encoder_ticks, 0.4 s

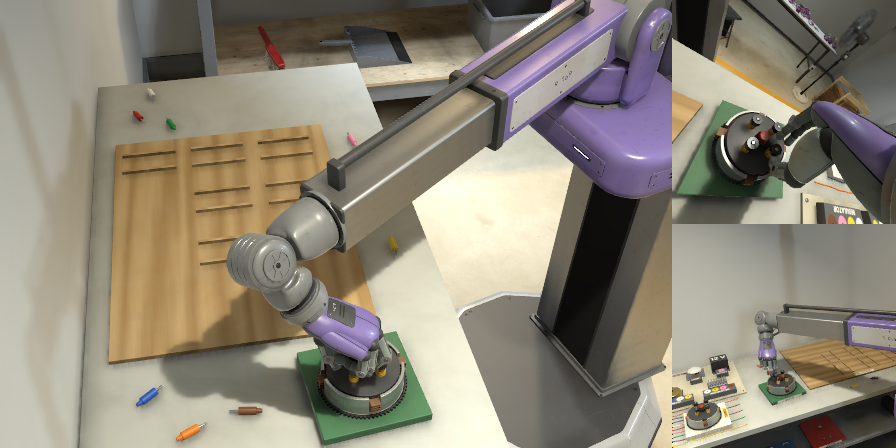R joints -19 86 282 29 -110 -127, 668 289 956, 0 1 -100, -87 50 1, 29, tips 15 26 122, 24 70 123, 6 70 122, -9 31 78, -18 32 70. Torso joints 705. Base. Camera 997 916 1847, -32 -67 -67, -90 43 0
1836,3032,282,2380,793,604,29,15,26,122,24,70,123,6,70,122,-9,31,78,-18,32,70,705,0,0,2048

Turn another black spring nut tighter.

1835,3025,283,2380,800,602,29,15,26,122,24,69,123,5,69,122,-9,32,77,-18,32,70,705,0,0,2048
